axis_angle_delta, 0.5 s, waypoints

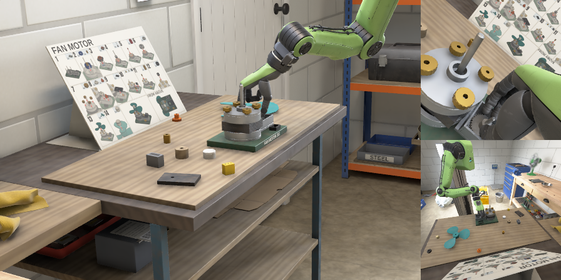R 387 -359 69, 0 0 -100, 67 -74 0, 15, tips 15 32 124, 24 62 126, 6 61 125, -10 41 64. Base. Camera 1243 1013 491, -45 -85 -29, -88 48 -4

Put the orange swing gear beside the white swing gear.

position: 0.0 0.1 5.2; rotation: -0.18 -0.01 -0.98 6.5; thumb: 0.0 0.0 0.0; index: 0.0 0.0 0.0; middle: 0.0 0.0 0.0; ring: 0.0 -0.1 0.2
base: 0.0 0.0 0.0
